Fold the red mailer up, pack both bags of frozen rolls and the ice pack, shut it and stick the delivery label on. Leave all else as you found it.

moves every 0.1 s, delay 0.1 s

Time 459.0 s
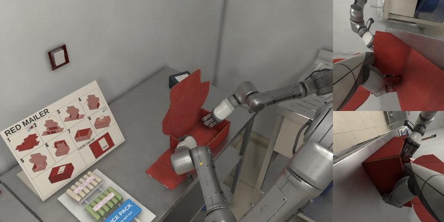C540 R554741523453579539436500423005t517539634i524559635m506560634r489560631e678689531 L517739479457567560429515432002t517462634i525444635m507443635r489442631e550699352

Rt501515495 L501497499499499498500t499507499i500488500m500491500r500495499e503503502
Rt501515495 L501497499498499498500t500502499i500495500m500496500
Rt501515495 L501497499498499497500t499503501i500494501m500494501r500494500
Rt501515495 L502497498498499497500t499504501i500495501m500495501r500493501
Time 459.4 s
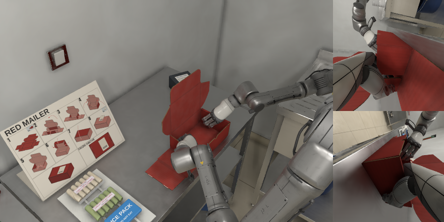C540 R554741523453579539436500423005t517539634i524559635m506560634r489560631e678689531 L517738479458570558431516430013t516466633i525437635m507437635r489437631e552700352

Rt501515495 L502497497498499497500t499507500i500491500m500492500r500492500
Rt501515495 L503496497497499496500t499504500i500496500m500497500r500497500
Rt501515495 L504495495496500495500t499505500i500495500m500496500r500496500
Rt501515495 L505494494495500493500
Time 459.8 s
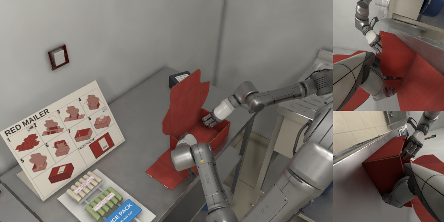C540 R554741523453579539436500423005t517539634i524559635m506560634r489560631e678689531 L518737477461574555433517428026t515472634i525430635m507430635r489429631e551700352

Rt501515495m500495498 L507493492493500491500t499505500i500494500m500494500r500494500
Rt501515495 L513492490491500490500t500503500i500497500m500497500r500497500
Rt501515495 L520492488490500488500t499505500i500495500m500495500r500495500
R501503500499500499500t500513496m500496498r500499500 L525493497490500487500t499506500i500494500m499494500r500494500
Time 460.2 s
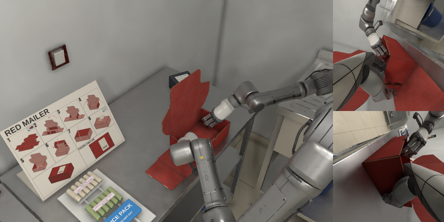C540 R554741523453579539436500423004t517539634i524559635m506560634r489560631e678689531 L523734473472584546435518426036t514477634i525424635m507425636r489424631e548698352

R500502500498500498500t500512496 L526494514491500489500t499504500e498504524
R500501500497500498500t500506498i500497499m500498499 L516486517493500491500t500501500
R501500500497500498500t500501500i500501500m500500501r500500499 L497471504493500492500t500498500
R501498499497500497500t500500499m500501500r500501500 L483465489493498491500
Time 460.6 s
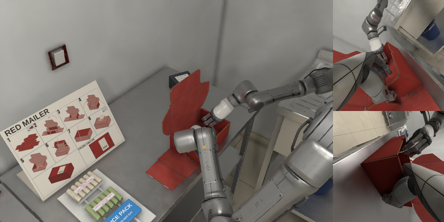C540 R554741523454581536437499423006t516538634i524560635m506560634r489560631e677688532 L532729476486593535438519424046t513481634i525419635m506419636r489418631e547699358

R500497499497500497500t500500499i500501500 L478469483493494490500t500499500
R500496498497501497500t500501500 L477479482492491490500
R501496498497501497500t500501500 L478488483492488490500
R500495498497500496500t499497500i500504500m500504500r500504500 L479495484493487490500
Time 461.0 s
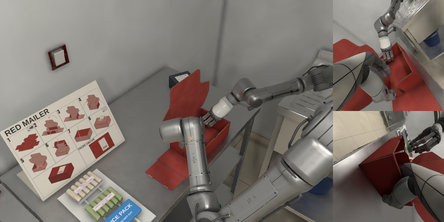C540 R554740523458584533436498423008t516537634i524561635m506561634r489561631e675686534 L522718469497597523449518416045t514480634i525419635m506419636r489418631e537691358

R500495498496500495500t499492500i500509500m500510500r500510500 L479497485493486490500e497497498
R500496497495501495500t499497500i500504500m500505500r500505500 L479497485493486491500
R500497497495501494500t499496500i500505500m500505500r500505500 L480497484492486491500
R500496497494501493500i500504501m500503501r500504500 L480497484492487491500
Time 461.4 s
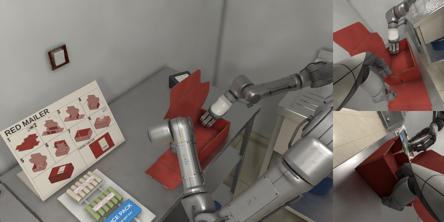C540 R554739522464589528435498424020t515532634i524567635m506568634r489569631e673683537 L514717462508599513470515406045t514480634i525419635m506419636r489418631e535689356

R500496496494501492500t499494501i500507501m500507501r500507500 L479497484493487491500
R500497496494501492500t499497500i500504500m500503500r500503500 L485498488495489493500
R500498496493501491500t499495500i500505500m500505500r500505500 L493498494
R500499496492500489500t500498500i500502500m500501500r500502500 L499499498499499500500
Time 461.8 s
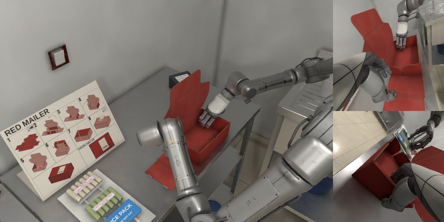C540 R554738520476595520434499425031t515527634i524574635m506574635r488574631e668680540 L506716457518598506488509401045t514480634i525419635m506419636r489418631e533687354

R499500496492500488500t499495500i500504500m500504500r500504500
R499501496491501488500t500497500
R499502496490501486500t499495500i500505500m500506500r500505500 L501499500500500500500
R499502496489500485500t500498500i500502500m500502500r500502500
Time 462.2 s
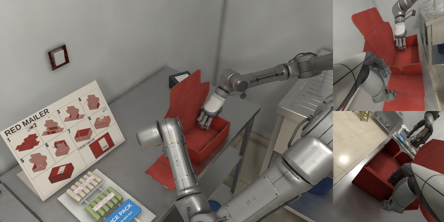C540 R554739518493599508433501425040t514522634i525578635m506578635r488579631e659675543 L506716456518598506488508401045t514480634i525419635m506419636r489418631e532687354

R499503497489500485500t499496500i500504500m500504500r500504500
R499503498489500485500t499494500i500506500m500506500r500506500
R498503500488500485500t499494500
R497504501490500488500t500497500
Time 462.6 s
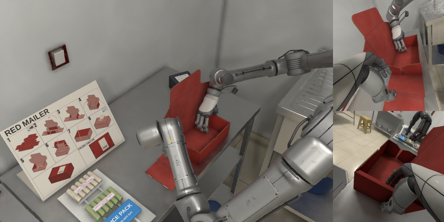C540 R554741516516598491434504425052t513516634i525585635m506585635r488585631e647672543 L506716457518598506488508401045t514480634i525419635m506419636r489418631e532687354

R499505501494500492500
R501505500497500496500t500501500
hold
Rr500502501
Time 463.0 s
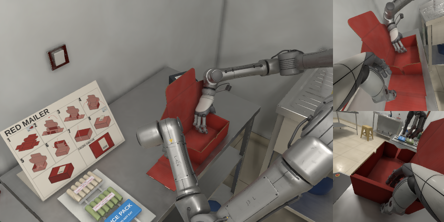C540 R553742516525595482435503424055t513515634i525586635m506586635r489585630e639671541 L506716456518598506488508401045t514480634i525419635m506419636r489418631e532687354

hold
Rr500503502
hold
Rr499504502
L502500500
hold
Rr499505502
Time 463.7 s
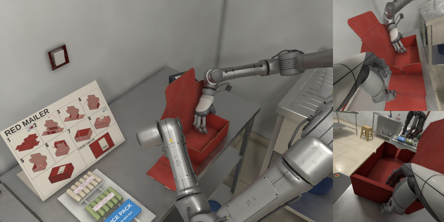C540 R553742516524595482434503425055t513515634i525586635m506586635r489585631e639671541 L506716456518598506488508401045t514480634i525419635m506419636r489418631e532687354

hold
hold
Rr499506502 L505497506504503506500i500501500m500501500
L509496512508506512500t500499500r500501500
L511496514510508515500t500496499i500501500m500502499
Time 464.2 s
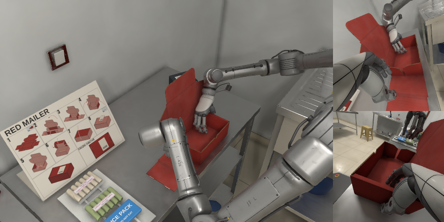C540 R553741516524595482434503425055t513515634i525586635m506586635r489586631e639671541 L507716458512599509485511402044t514480634i525419635m506419636r489418631e533687354

Rr499507501 L510496514510508515500t500499500m500501500
L506497514510507515500i500501500
L500497515509506513500
L484498517506504508500e496500515
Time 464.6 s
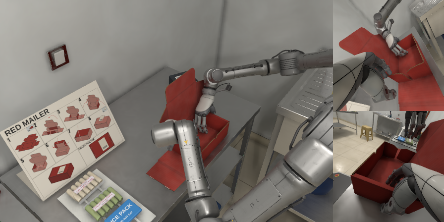C540 R553741516524595482434503425055t513515634i525586635m506586635r489586631e639671541 L510715465492597523470520407042t514478634i525420635m506420635r489419631e537690353

Rr499507501 L470499521e486494525
L468499528e481491533
L473499531500500501500r499500500e483491536
L486498521
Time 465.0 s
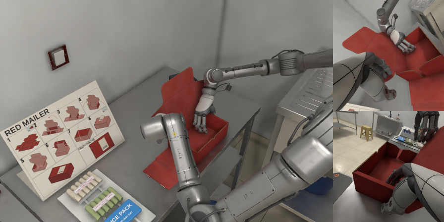C540 R553741517524595482434503425055t513515634i525586635m506586635r488589631e639671541 L498714476489596527467522408042t514479634i525420635m506420636r489420631e532689362

Rr500503501 L499498504
Rr500501501 L513499482
L522499465
Rr501500502 L526500457500500499500
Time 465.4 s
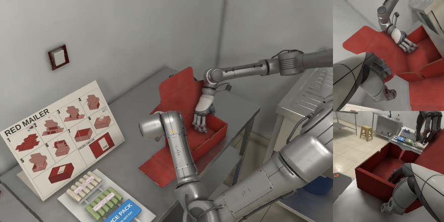C540 R553741517524595482434502425055t513515634i525586635m506587635r488591631e639671541 L499714474488596527467521408042t514479634i525420635m506420636r488420631e531688364

Rr501499502 L524500458499499498500
Rr501499501 L516501469495496493500
Rr500498501 L507503483492493487500
L501503492490491485500
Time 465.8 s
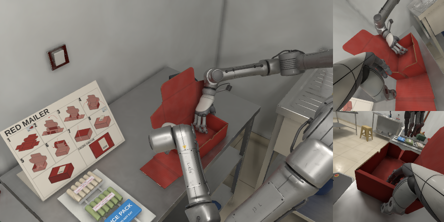C540 R553741516524595482434503425055t513515634i525586635m506587635r489590632e639671541 L507714459493597523472520406042t514479634i525420635m506420636r488420631e537689348

Rr500498501 L499503494490491485500
Rr499497500 L499502494491491485500e493498510
L499502495491492487500e494498510
Rr499496500 L500501497494495492500e495498508
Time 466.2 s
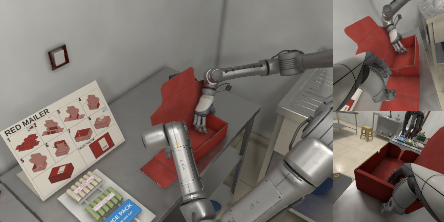C540 R553741516524595482435502424055t513515634i525586635m506587635r490590632e639671541 L507716456513599509489511401042t514479634i525420635m506420636r488420631e535688350

hold
Rr499496501
Rr499495501
hold
Rr499494500 Lt499503501i499495502m500504498r500501500
Lt498513502i497486503m499519486r500513495
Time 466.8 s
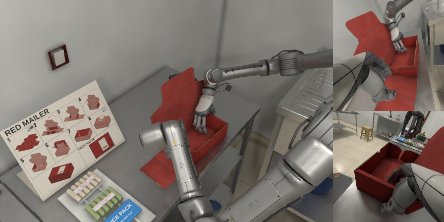C540 R553741516524595482435502424055t513515634i525586635m506587635r489589632e639671541 L507716455517598506492508401042t514479634i525420635m506421635r488420631e534688352

Lt496523501i495475501m500531465r500532475
Rr499493500 Lt496524498i494477497m501524456r500534454
Lt497517497i494485496m502510464r502518451
Lm501502485r501505473
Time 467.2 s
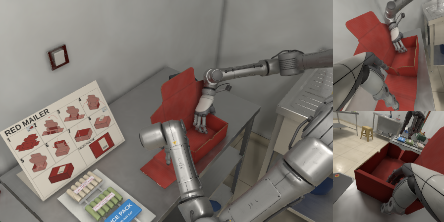C540 R553741516524595482435502424055t513515634i525586635m506587635r489589631e639671541 L507716455517598506492508401062t510502635i520395637m506452599r488453603e534688352

Rr499493501 Lm500501494r500499489
Lm500500497r500500495
Lt500499500i500498499
Rr499495500 L499501499501501500500
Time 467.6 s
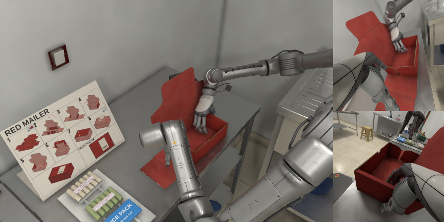C540 R553741516524595482435502424055t513515634i525586635m506587635r489587632e639671541 L507716455517598506492508401071t509510633i516392635m507453581r489457572e534688352

L496503498501503500500t500498500
L494504498502504501500t500498500i500497499
L493504498502505501500t500493502i500501501m500500499
L493505497502505501500t500497500i500497499
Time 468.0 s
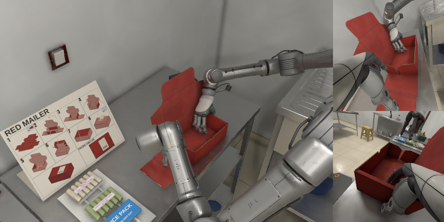C540 R553741516524595482435502424055t513515634i525586635m506587635r488587631e639671541 L506718454517598508488510401067t509507633i516394636m507453581r489457571e533687352

L494505498502505501500t501496500i500500499
L494505498502505501500t500499499i500503499
L494505498501504502500t501497500m500500501
Rr499496500 L494504498501504501500t501496500i500505500
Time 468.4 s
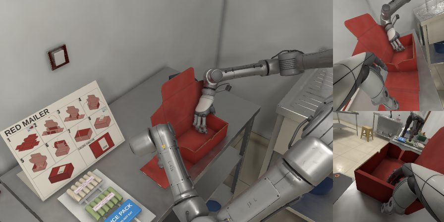C540 R553741516524595482435502424055t513515634i525586635m506587635r488587631e639671541 L502720453516598510480513403061t510502634i516397635m507453580r489457571e532686352

L494504498502505501500t500498500
L494504498502505501500t500493501i500508501m500500498r500499499
Rr499496501 L494505497502504501500t500499500i500502500m500500499r500499500
L494505497502504501500t501497500i500503500r500500501
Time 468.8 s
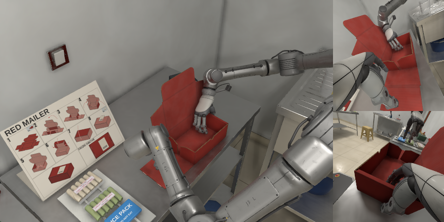C540 R553741516524595482435502424055t513515634i525586635m506587635r488587631e639671541 L499723452516598511473515405052t511496635i516404636m507453579r489456570e531685352

L494505497502505501500i500503498m500500501
L494504498501505501500t501497500i500504498
L494504498501505501500t501497499i500504496
L493505498502504502500t501497498i500504495
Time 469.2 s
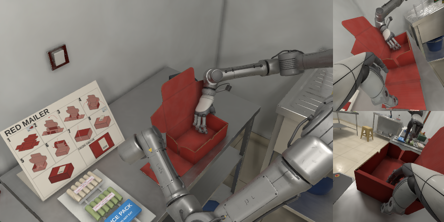C540 R553741516524595482435502424055t513515634i525586635m506587635r488587631e639671541 L496725451515598512466517407047t511494634i517408634m507453580r489457572e530684353

L494505498502504502500t501496496i500504495
Rr500497501 L494506498502504501500t501496495i499504496
L494506497502504501500t501496495i499503497
L494507497501504501500t501496495i500504496
